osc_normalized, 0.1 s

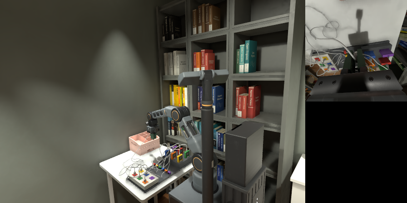R 584 -68 204, 4 0 -100, -1 -100 0, 10. Base. Camera -460 832 762, 74 -65 -18, -67 -74 -6

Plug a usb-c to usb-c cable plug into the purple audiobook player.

[-0.001, -0.089, 0.090, 0.000, 0.000, 0.000, 0.98, 0.000, 0.000, 0.000]
